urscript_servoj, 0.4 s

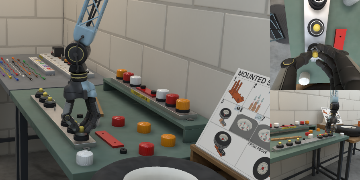R joints 40 77 4 122 5 -22 -28, 398 -223 920, 7 0 -100, 96 -26 7, 15, tips 0 -20 176, 30 14 177, 0 19 178, -30 14 177. Torso joints 934. Camera -478 -1518 1448, 64 73 -24, 76 -65 5
servoj([0.6972, 1.3418, 0.0747, 2.1318, 0.0790, -0.3893, -0.4936])
rq_move(229)
set_thumb([0.000, -0.020, 0.176])
set_index([0.030, 0.014, 0.177])
set_middle([0.000, 0.019, 0.178])
set_ring([-0.030, 0.014, 0.177])
set_torso([0.934])

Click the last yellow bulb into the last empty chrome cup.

servoj([0.6995, 1.3439, 0.0771, 2.1301, 0.0872, -0.3905, -0.4854])
rq_move(224)
set_thumb([0.000, -0.021, 0.176])
set_index([0.030, 0.016, 0.177])
set_middle([0.000, 0.020, 0.178])
set_ring([-0.030, 0.016, 0.177])
